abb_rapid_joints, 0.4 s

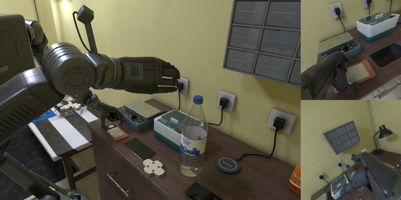R joints 55 52 -34 99 -94 46 -127, 562 -177 437, 13 88 -46, 99 -8 12, 96, tips 15 -12 123, 21 106 124, 4 106 125, -13 107 122, -28 104 102. L joints -4 35 -36 122 -13 -74 98, 360 189 33, 25 -29 -93, -76 -65 0, 43, tips 15 -7 119, 15 -86 120, 6 -43 74, -10 -40 66, -21 -39 60. Torso joints 345. Camera 589 -673 606, -5 90 -44, 100 6 0
T_ROB_R: MoveAbsJ [55.2,51.8,-34.5,99.1,-94.2,46.3,-126.9], vmax, fine, tool0;
T_ROB_R: g_MoveTo 96.0;
T_ROB_R: Set_thumb [14.9,-12.0,123.1];
T_ROB_R: Set_index [21.1,105.6,124.2];
T_ROB_R: Set_middle [3.9,106.3,125.3];
T_ROB_R: Set_ring [-12.6,106.7,121.6];
T_ROB_R: Set_little [-28.1,104.4,102.2];
T_ROB_L: MoveAbsJ [-4.0,34.6,-36.5,121.7,-13.1,-74.4,97.8], vmax, fine, tool0;
T_ROB_L: g_MoveTo 42.9;
T_ROB_L: Set_thumb [14.8,-6.9,119.1];
T_ROB_L: Set_index [14.8,-86.5,120.0];
T_ROB_L: Set_middle [6.2,-43.2,74.0];
T_ROB_L: Set_ring [-9.8,-40.0,66.1];
T_ROB_L: Set_little [-21.5,-39.3,59.5];
Set_torso [345.3];

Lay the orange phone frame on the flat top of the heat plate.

T_ROB_L: MoveAbsJ [-4.1,34.3,-37.6,117.8,-14.6,-70.9,99.7], vmax, fine, tool0;
T_ROB_L: Set_thumb [14.7,-6.9,119.1];
T_ROB_L: Set_index [14.8,-86.3,119.7];
T_ROB_L: Set_middle [6.1,-43.5,74.3];
T_ROB_L: Set_ring [-9.9,-40.1,65.9];
T_ROB_L: Set_little [-21.1,-39.4,59.2];
